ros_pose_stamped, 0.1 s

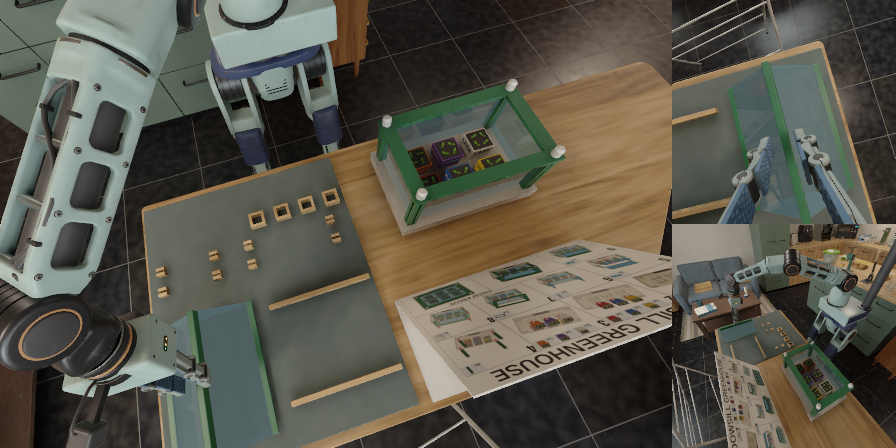R 711 -279 128, 26 0 -97, 0 -100 0, 30. Base. Camera 749 -22 673, -37 7 -93, 30 95 -4
pose: {position: {x: 0.7111, y: -0.2794, z: 0.1279}, orientation: {x: 0.992, y: -0.002, z: 0.130, w: 0.000}}
gripper: {position: 0.0301}
base: {forward: 0.0000, left: 0.0000, turn_left: 0.000}

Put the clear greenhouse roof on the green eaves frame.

pose: {position: {x: 0.7111, y: -0.2794, z: 0.1069}, orientation: {x: 0.991, y: 0.002, z: 0.130, w: 0.000}}
base: {forward: 0.0000, left: -0.0001, turn_left: 0.000}
